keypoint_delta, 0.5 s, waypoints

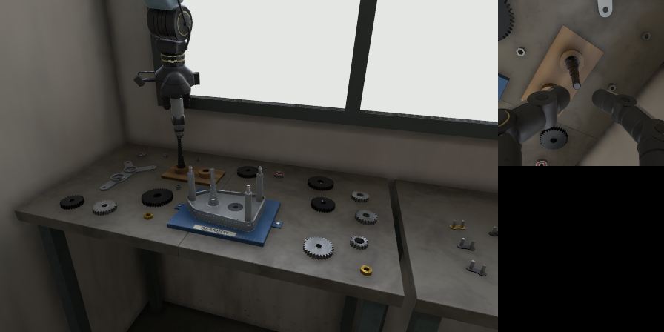R -197 311 911, -2 99 11, -22 -12 97, 22, tips 0 -24 176, 30 125 157, 0 22 178, -30 125 157. Camera 463, 0 43 90, 100 -1 0

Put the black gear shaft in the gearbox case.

R498537498t500500500i500501500m500500500r500501500
